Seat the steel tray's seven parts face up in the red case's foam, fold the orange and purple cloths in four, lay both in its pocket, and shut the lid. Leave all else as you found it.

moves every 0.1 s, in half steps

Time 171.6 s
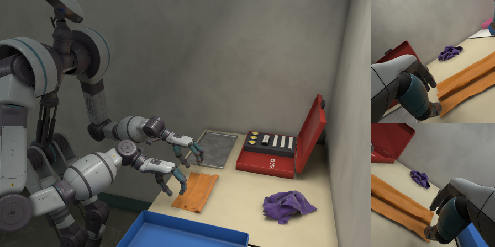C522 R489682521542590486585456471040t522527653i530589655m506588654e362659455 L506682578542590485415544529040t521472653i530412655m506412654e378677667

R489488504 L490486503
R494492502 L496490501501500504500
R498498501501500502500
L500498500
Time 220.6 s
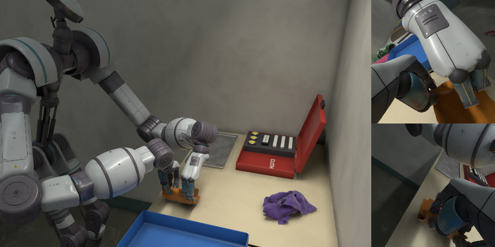C522 R483683522503600499536500593001t521550651i530570653m506572653e383632434 L502684514498600501529499596000t522449651i529429653m506430653e455661625

R491528469 L491528471e508494498
R491528471 L494526473e500498492
R490526476 L492526475e500502492
R492518480 L494518481e506496498
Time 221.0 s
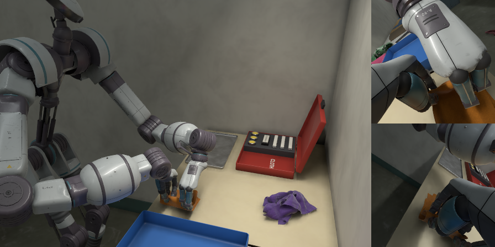C522 R481689517503600499536500593001t521550651i530570653m506572653e379631432 L500689508498600501529499596000t522449651i529429653m506430653e456661624

R494512487 L496512487e510492505
R498508494 L498508492e513490508
R499504498 Le509494508
hold
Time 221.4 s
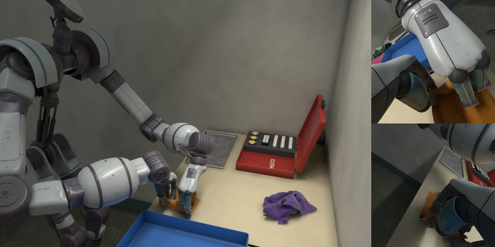C522 R480691515503600498536500593001t521550651i530570653m506572653e377631432 L500691506498600501529499596000t522449651i529429653m506430653e458659625

hold
R499500496 L499500498
R498500494t501504498i500499499m500502500 L498500494t500496498i500503499m500498500
R498500494t500490501i500508501m500509501 L498500492t500510501i501492500m499490501
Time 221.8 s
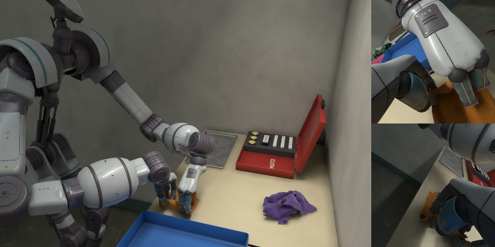C522 R480691514503600498536500593001t521550651i530571653m506572653e377631431 L499691506498600501529500596000t522450651i529429653m506429653e458659625

R498500494t500481502i500515501m500514501 L498500492t499520502i501486501m499485501
R498500492t500479502i500515502m500512501 L498500494t499521502i500484501m500487501
R498500492t500487502i500509501 L498500494t500514501i500491501
R498500494 L498500494t500505500
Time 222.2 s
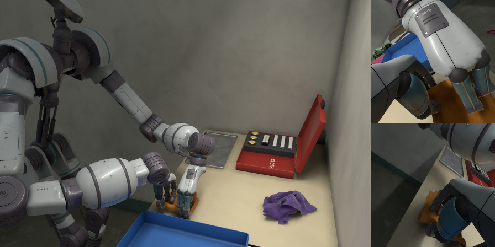C522 R479691513503600498536500593035t521530653i530586654m506586654e376630431 L499691505498600501529500596035t521469653i530414654m506414654e458659623

R498500494t500499500 L498500492
R498500492 L498500492
R498500492 L498500494
hold
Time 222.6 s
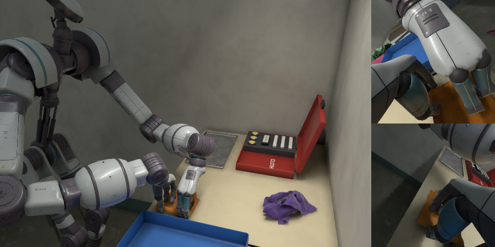C522 R479691512503600498536500593036t521529653i530586655m506586654e375630430 L499691503498600501529500596036t521470653i530414654m506414654e458659622

hold
L500498500
hold
hold
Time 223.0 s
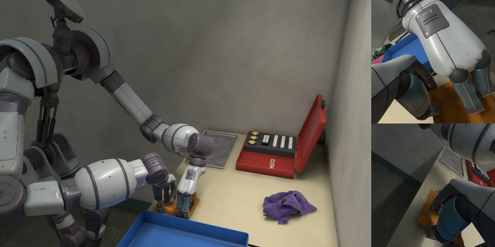C522 R479691511503600498536500593036t521529653i530586655m506586654e375630430 L499691503498600501529500596036t521470653i530414654m506414654e458659622

R500492500t500498500i500502500m500502500 L499494498t500502500i500498500m500498500
R497482499 L499484496
R497466497 L500466492
R496456495 L500454494
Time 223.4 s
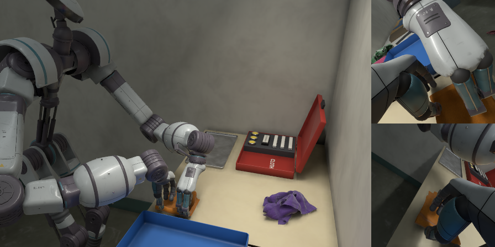C522 R479686511503600498536500593040t521528653i530588655m506588654e375628429 L498686502498600501529500596040t521472653i530412654m506412654e459658622

R497450490500502500500 L508448498500498500500
R498450486500506500500 L520448504500494500500
R499452484503514501500 L539452519500486500500
R503454482503520503500 L556456533499480498500
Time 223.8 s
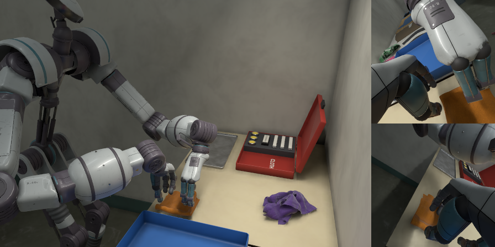C522 R478676508503600499542500591040t521528653i530588655m506588654e373624426 L504676504499600501523500597040t521472653i530412654m506412654e463655621

R505462482503526503500 L571462545499472498500
R511468482501532504500 L576466550499468498500
R512476484501534502500 L577474553499468498500
R513480490501532502500 L570480549499470498500
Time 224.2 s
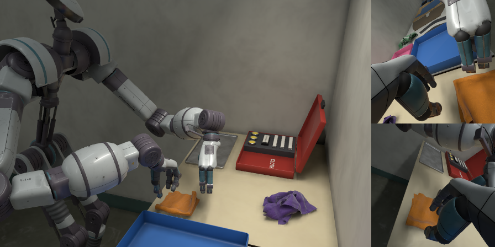C522 R480670505500600500560500580040t521528653i530588655m506588654e371622424 L519670514500600500502500600040t521472653i530412654m506412654e465653628

R514484491500530500500 L563484547499470498500
R519486492502530499500 L556488545499470498500
R521488493500532500500e500498500 L554490546500470500500
R523490493500532500500 L554490546500470500500
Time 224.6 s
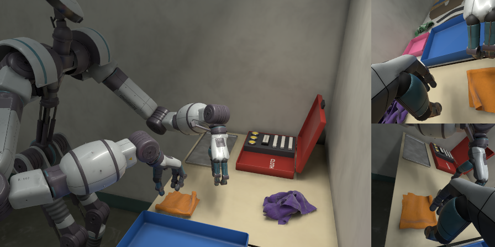C522 R484667503500600500576500564040t521528653i530588655m506588654e370622424 L531667523500600499481500598040t521472653i530412654m506412654e466652634

R525490492499532498500 L554488546502470499500
R527494492499534498500 L550492545502470499500
R529492493499534498500 L550492545499468498500
R531490492500536500500 L550494547499468498500
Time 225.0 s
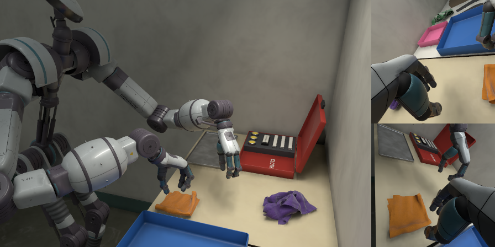C522 R489665502501600501589499545040t521528653i530588655m506588654e371623426 L541666532500600499460501592040t521472653i530412654m506412654e466651638

R533492492500536500500 L548496548500468500500
R535494491498538501500 L546494548502468499500
R537498493498538501500 L544496547502466499500
R537498491497536499500 L541498546501468497500e492508509
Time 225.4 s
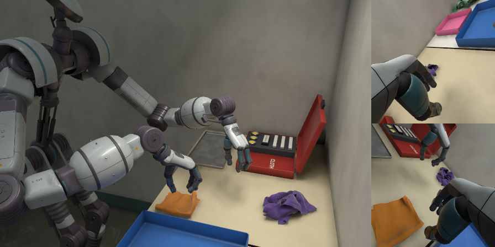C522 R497664500500600501598500520040t521528653i530588655m506588654e376628430 L551665542500600500440500580040t521472653i530412654m506412654e466651641

R533498492497532499500 L533498540499472498500
R527500494498526501500 L527498533500476500500
R520498496500518500500 L519496521500484500500
R512500498499510498500 L510500513502490499500
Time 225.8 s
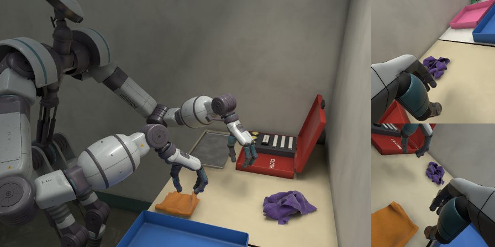C522 R502664498500600501600500503040t521528653i530588655m506588654e381632433 L556664548500600499429500570040t521472653i530412654m506412654e465652642

R504502499497506499500 L504502505
hold
R500500500500500500500
hold
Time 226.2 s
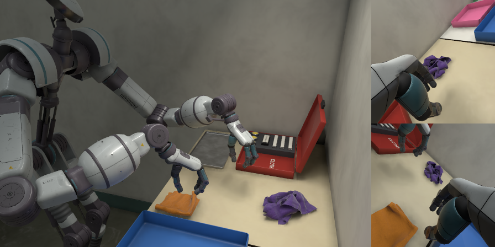C522 R502664498500600500600499501040t521528653i530588655m506588654e382632434 L556664548500600500428500569040t521472653i530412654m506412654e465652642

hold
B504500500
B514500500
B530500500
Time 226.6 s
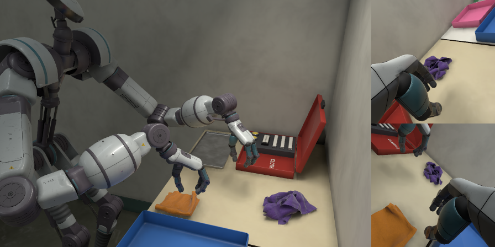C522 R504663498501600500600499502040t521528653i530588655m506588654e383632433 L558663548501600500428501569040t521472653i530412654m506412654e467652642

B545500500
B556500500
L510510497 B561500500
B561500499
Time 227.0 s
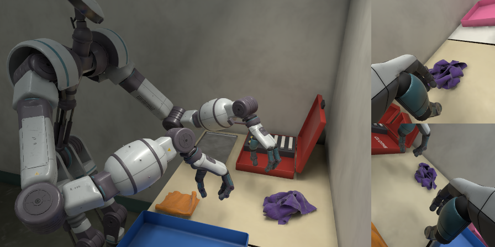C522 R527665490500600500600500502040t521528653i530588655m506588654e403632427 L581665540500600500428500569040t521472653i530412654m506412654e486652635

B556500499
B546500500
B531500500
B515500500
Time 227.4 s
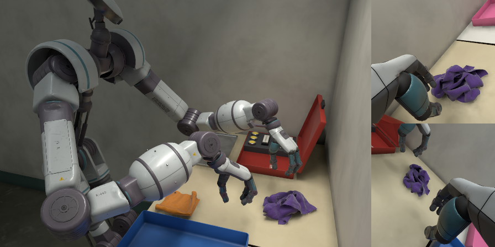C522 R543665484500600501600500501040t521528653i530588655m506588654e421632420 L598665534499600500428499570040t521472653i530412654m506412654e504652629

hold
hold
hold
hold
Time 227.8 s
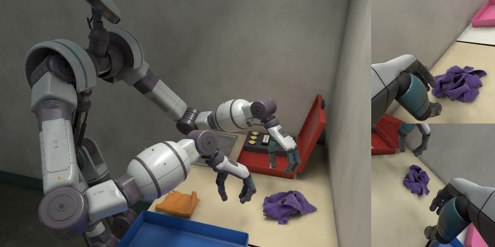C522 R541664484501600500600499501040t521528653i530588655m506588654e421632420 L596664535500600500428500570040t521472653i530412654m506412654e505652628

hold
hold
hold
hold
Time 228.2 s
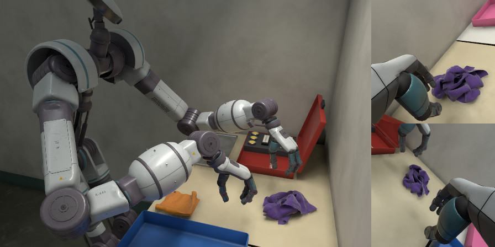C522 R542664484500600500600500501040t521528653i530588655m506588654e422632420 L596664534500600500428500570040t521472653i530412654m506412654e505652628

hold
hold
R508502500t500503500i500497500m500498500 L505502496500502500500t500498500i500502500m500502500
R517500501500502500500t500505500i500495500m500495500 L509500495500504500500t500495500i500505500m500504500
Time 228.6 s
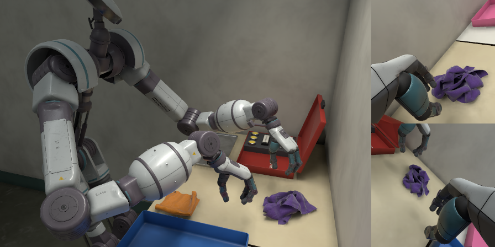C522 R543664484500600500600500501038t521529653i530587655m506587654e422632420 L597664534500600500429500570038t521471653i530413654m506413654e505652628

R530500503500504500500 L516500491500508500500m500504500
R543502503500506500500t500504500i500495500m500495500 L523500487500512500500t500498500i500501500m499500500
R558504505500508500500t500503500i500496500m500496500 L531504480500518500500t501493499i500504499m500502500
R568508504500510500500t500500501i499500500m500501500 L537506476500520500500t500499500i500501500
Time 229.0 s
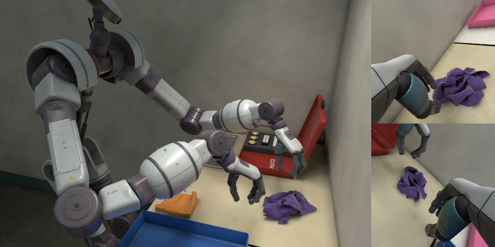C522 R552665485500600501600500497027t521534653i530581655m506581654e429634424 L602665531500600501436500577029t522465652i530417654m506415654e509649625

R573512505498510501500t500504499i500497499m500499499 L538508474498522501500t500496499i500504499
R571512505498510501500t500501500i500499500m500499500 L537508472498522501500t499503501i500499501
R567514506499510498500t500503499m500499500 L535510472500522500500
R565516507499510498500t501508498i500496499m500498500e548502533 L533510473499520498500
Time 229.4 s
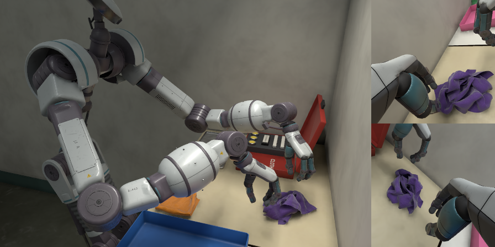C522 R566667486500600500599500490024t521536653i530580654m506581654e441636432 L609667525499600501449499586030t521467653i530417655m506417654e515643619

R561520506499510498500t500500501i500501500m500500501 L532514475499520498500t500501500
R559520507499508498500t500502500i500498500m500499500 L532516473498520501500
R554524506499508498500t500506499i500496499m500497499 L532518473500520500500
R552526507499508498500t500498500i500501500m500499500 L530520474499520498500
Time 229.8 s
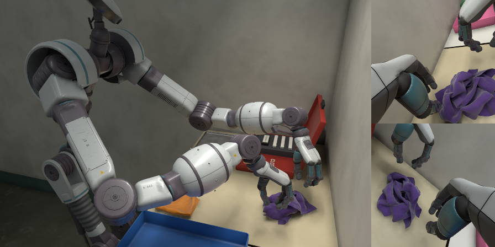C522 R578672487500600500599501484016t522541652i530576654m506579654e450637439 L616670520499600501461499592030t521467653i530417655m506417654e520637612

R548528506499508498500 L527522473499518498500
R544530507499508498500i500504501m500502501 L526528475500518500500
R542534508499508498500m500501500 L523538474500518500500
R538542507500506500500 L520548477499516498500
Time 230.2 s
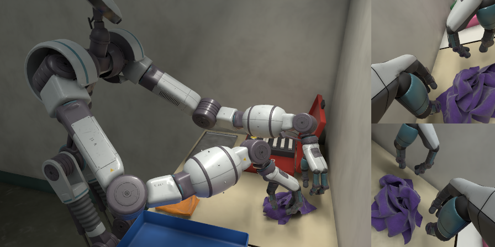C522 R587679488500600501598500478024t521536653i530580654m506580654e456638446 L621677514499600500474499596030t521467653i530417655m506417654e524631603

R529542506500504500500 L515552481499514498500
R520536504499504498500 L512546484500510500500
R513524502 L508528487500508500500
R507516502499502498500 L504516492
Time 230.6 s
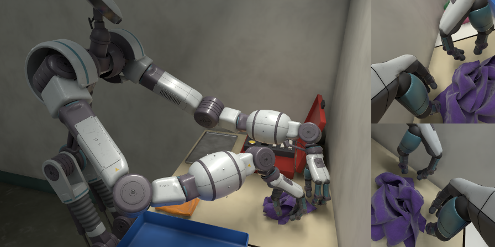C522 R591685489500600500597500476024t521536653i530580654m506580654e459640451 L623685511499600500481500598030t521467653i530417655m506417654e526626594

R503506501 L501508497
R501504502
hold
R500500500
hold
R500502500 L500502500
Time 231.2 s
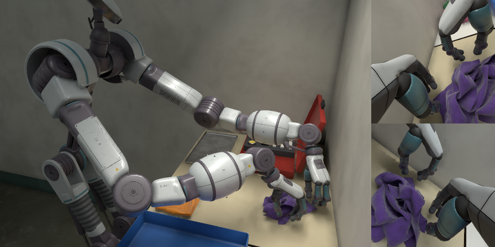C522 R592686489500600500597500476024t521536653i530580654m506580654e459640451 L623685511500600500481500598030t521467653i530417655m506417654e526626594

R500506500e503496497 L500506500
R501512502 L500512500
R501516502 L502518499
R501520504 L500522500
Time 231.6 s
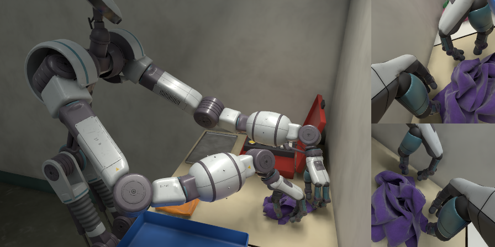C522 R592688489500600500597500476024t522536653i530580654m506580654e459640451 L623688511500600500481500598030t521467653i530417655m506417654e526626593

R499522504498500501500 L500524500499500498500
R499518504 L501522502
R499514503 L501516502
R500508500 L501510502
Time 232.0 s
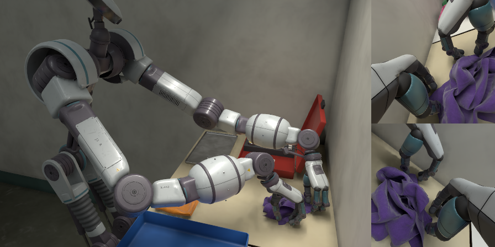C522 R592691490500600499597500476024t522536653i530580654m506580654e459641453 L623692511501600500481500598030t521467653i530417655m506417654e525627592

R500506500
hold
hold
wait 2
R500502500 L500502500
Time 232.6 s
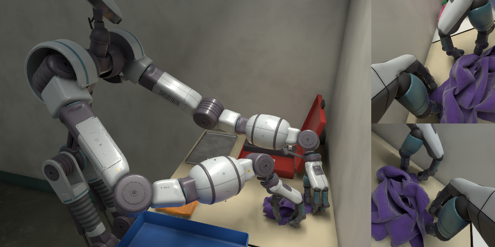C522 R592692490500600499597500476024t522536653i530580654m506580654e459642453 L623692511501600500481500598030t521467653i530417655m506417654e525627592

R500504500 L500504500
R500506500 L499506498
R500506500 L499506498
R500508500 L500506500
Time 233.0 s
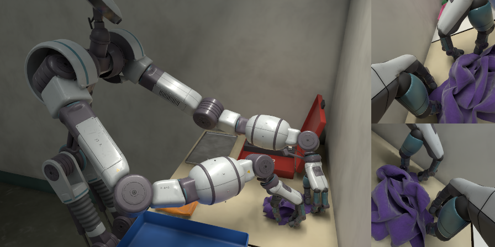C522 R592693490500600499597500476024t522536653i530580654m506580654e459642453 L623693511500600500481500598030t521467653i530417655m506417654e525627592

R500508500t500501500i500499500m500499500 L500506500t500499500i500502499m500501500
R501508502t500503500i500498500 L500508500t500497500i500503499
Rt501510498i500495499m500497499 Lt501493499i500506499m500502500
R500508500t502516496i500491497m500495498 Lt501488497i500508498m500503499
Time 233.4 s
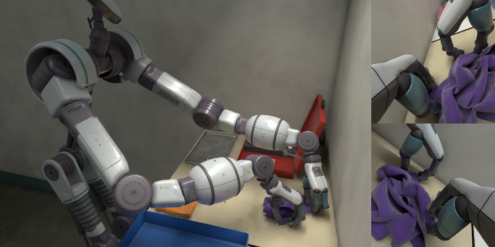C522 R592694490500600500597500476020t521538653i530578654m506579654e459642454 L623694511501600500481500598026t521465653i530420654m506418654e525626591

Rt502516495i500491497m500495498 Lt501489497m500503499
Ri500493498m500496499 Lt501487497i500508498m500505499
R500504500t500504499 Lt501491498
Rt500501500i500499500 L500504500i500505499
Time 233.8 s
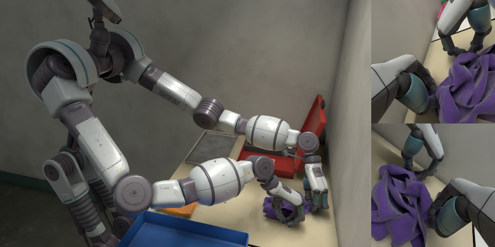C522 R592694490500600500597500476001t523551649i530571652m506574652e459642454 L623694511501600500481500598004t522451650i530429652m506423653e525627591

R498506501t500500501 L500504500t500499500i500501500m500502500
Rt499497502i500500501m500500501 L500506500t499515504i500490503m500496502
R500502500500500500500t499495502i500502501m500501501 L500502500i500489503m499495502
Rt499496501i500501501m500500501 Lt499514504i500488503m499494503
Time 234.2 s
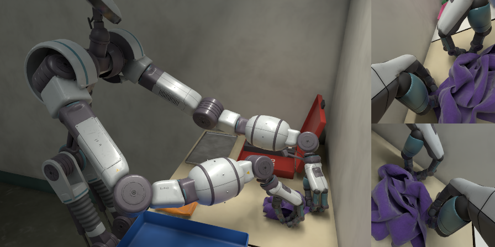C522 R592694490500600500597499476003t522549651i530571653m506574653e459642454 L623694511501600500481500598014t522457652i530425653m506422654e525626591

R502502499t500498501i500500501 Lt499510502i500492502
Rm500499500 Li500494502m500499501
Lt499507501i500496501m500499500
Rm500499500
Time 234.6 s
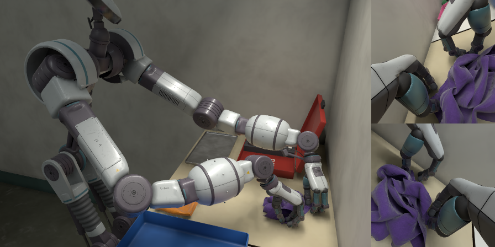C522 R592694490501600500597499476004t522548651i530570653m506573653e459642454 L623694511501600500481500598026t521465653i530419655m505419655e525626591

Rt500499501 Lt500503501i500499500m500501499
Rt500502500i500499500m500498500 Lt500499500i500501499
R502506499t500503499i500498499 Lt501492499i500506499m500504499
Ri500498500m500498500 Lt501485496i500511497m501505498
Rt500501500i500499500 L502506499t502481495i500512497m501506498
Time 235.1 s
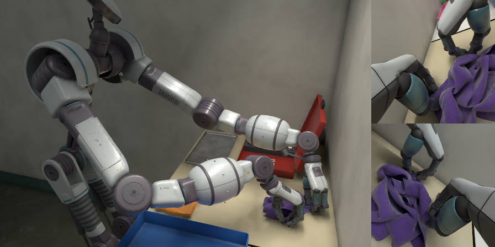C522 R592694490500600500597499476000t522549651i530569653m506571654e459642454 L623694511500600500481500598012t522457652i530427653m506423653e525626591

R502502499t500498501i500501501m500500501 L502502499500500500500i500509498m500505499
Li500505499
Lt500496499i500503499m500503499
Rt500500501 Lt500496499i500504499m500503499
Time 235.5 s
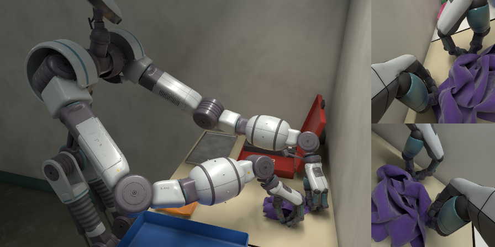C522 R592694490500600500597500476001t522548652i530569654m506571654e459642454 L623694511501600500481500598000t523448649i530432652m506428652e525626591

Rm500499500 Lt500496499
Ri500499500 Lt499512504i500493503m500496503
R500506500 L500504500t499512504m500495503
Ri500499500 L500506500m500496502
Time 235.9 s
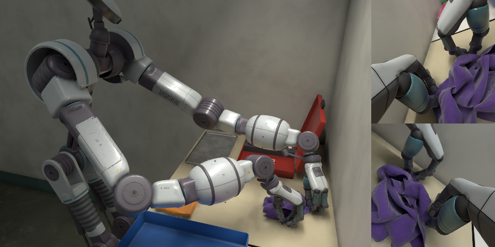C522 R592694490500600500597500476000t522549652i530569654m506570654e459642454 L623694511501600500481500598010t522457653i530428654m506426654e525626591

L500508500i500496501
R500508500t500499500 L500510500
Rt500498500 Li500496501
Ri500501500 Lt500502501
Li500496501
Rt500498501 L500508500i500498501
Ri500501501 Lt500498500i500501500m500501500
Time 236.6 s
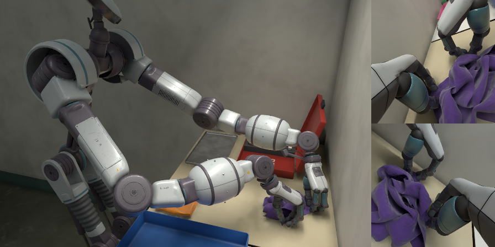C522 R592694490501600500597499476000t522549652i530569654m506570654e459642454 L623694511501600500481500598012t521458653i530425655m506425654e525626591

Rt500497501 Lt501493498i500505499m500502499
Rt500496501i500501501m500501500 Lt501490497i500506498m500504499
Rt500497501m500500501
Rt500497501 L502506499t501491497i500505498m500503499
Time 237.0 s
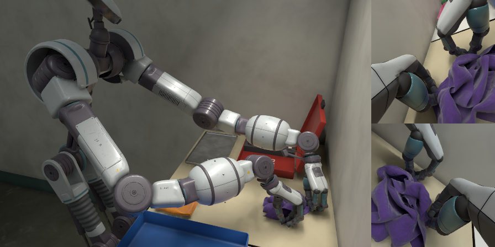C522 R592694490501600500597499476001t522548652i530568654m506570655e459642454 L623694511501600500481500598000t522449651i530431653m506429653e525626591

Ri500501501 Lt501492497i500505498m500503499
Rt500501501i500497501m500496500 Lt501492497i500506498
Rt500503501i500496501m500494500 L500506500
Ri500494500
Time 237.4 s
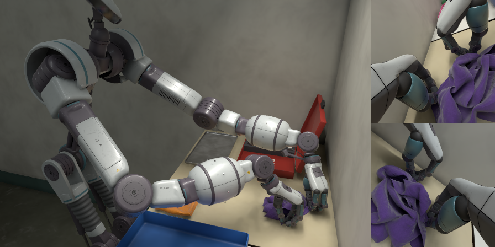C522 R592693490501600500597499476000t522548654i530567656m506566655e459642454 L623694511501600500481500598000t522447650i530433652m506431652e525626591

R498508501m500494499 L500508500t501493498m500501500
Rt500506498i500493498m500497499
Rt501513496i499487496m500495498
Rt502520493i499483494m500493497 Lm500501500
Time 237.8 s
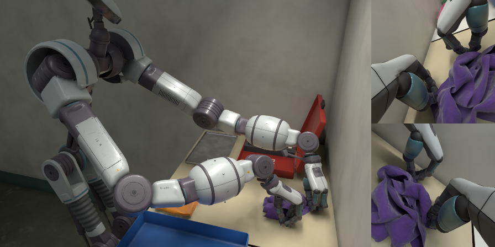C522 R592693490501600500597499476000t521549654i530565656m506564655e459642454 L623694511501600500481500598000t522446650i530433652m506432652e525626591

Rt502521492 Li499506499
R499508498i499484494m501494497
Lt501492497
Li500507497m500502499
hold
R501508497 Lt502491497
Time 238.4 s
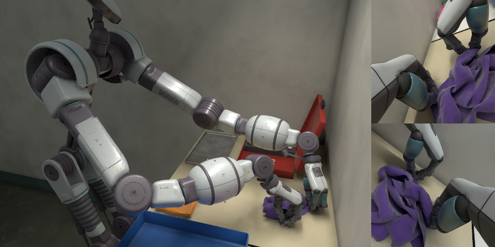C522 R592693490500600500597500476000t521549654i530563655m506562654e459642454 L623694511501600500481500598000t521447650i530434653m506434652e525626591

Li500506498
hold
hold
L500508500
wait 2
R501506497 L500504500
R499500498 L501500502
R499492498 L501490502
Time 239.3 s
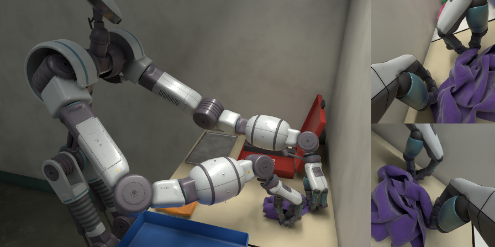C522 R592693490500600500597500476000t521549654i530563655m506562654e459642454 L623694511500600500481500598000t521446650i530433653m506434652e525627591

R499482498500498500500 L499480504501498502500
R499470498500496500500 L498468507
R497466499500496500500t503521493 L495466512501496502500m500501500
R495468497500496500500 L495466512500496500500t500508503i500497501m500497502
